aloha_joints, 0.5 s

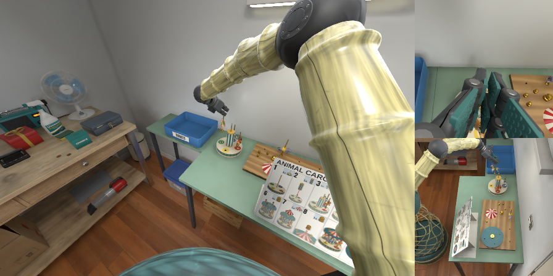R joints 131 -14 36 78 101 62 111, 904 127 312, 63 -41 -66, -54 -84 0, 4. Torso joints 671. Camera 134 23 711, 76 21 -62, 27 -96 0
[2.293, -0.248, 0.625, 1.365, 1.764, 1.074, 1.944, 0.04, 0.671]

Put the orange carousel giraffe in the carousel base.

[2.030, -0.248, 0.706, 1.160, 1.607, 1.268, 2.034, 0.00, 0.670]
